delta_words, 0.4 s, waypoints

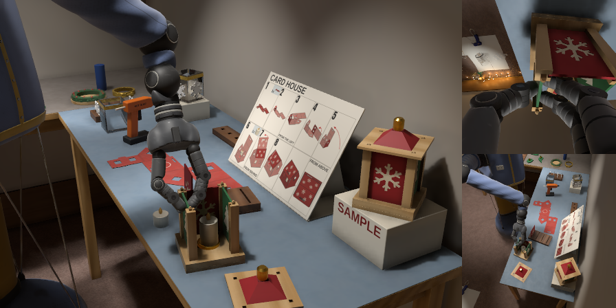R -102 514 960, 18 86 -47, 95 -4 31, 0, tips 0 -12 176, 15 11 178, -15 11 178. Base. Camera 644, 0 39 92, 100 1 0

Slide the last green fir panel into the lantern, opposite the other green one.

R right 0 open 10t500495500i500505500m500505500 B500500500
